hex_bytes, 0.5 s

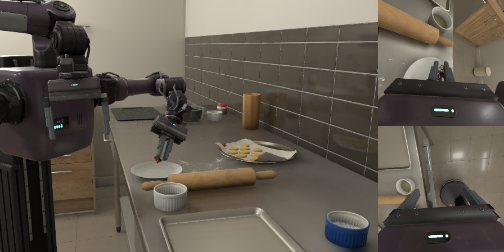R -250 195 803, 10 99 -13, -96 6 -27, 110. L -79 333 1075, -19 67 -72, -85 -48 -23, 13. Camera 414, 0 22 98, 100 -1 0

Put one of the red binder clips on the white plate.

80080080080080080000071C77E8D4800800800FFF
